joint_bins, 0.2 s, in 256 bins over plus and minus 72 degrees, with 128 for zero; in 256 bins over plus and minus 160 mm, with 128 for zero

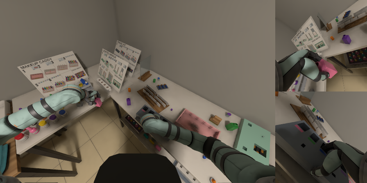R joints 29 24 -60 111 59 -148 164, 364 -110 64, 0 0 -100, 75 -66 0, 57, tips 12 5 104, 19 74 105, 6 74 105. L joints 29 65 -35 117 65 -75 63, 463 273 180, 0 0 -100, -98 18 0, 27, tips 12 -19 104, 19 -58 105, 5 -59 105. Torso joints 342. Base. Head 0 45. Camera 95 1 671, 68 0 -74, 0 -100 0

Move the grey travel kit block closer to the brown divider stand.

128 128 128 128 128 128 128 132 128 128 128 128 128 128 128 128 128 128 128 128 128 128 128 128 39 128 128 128 128 128 128 128 128 128 128 128 128 128 128 128
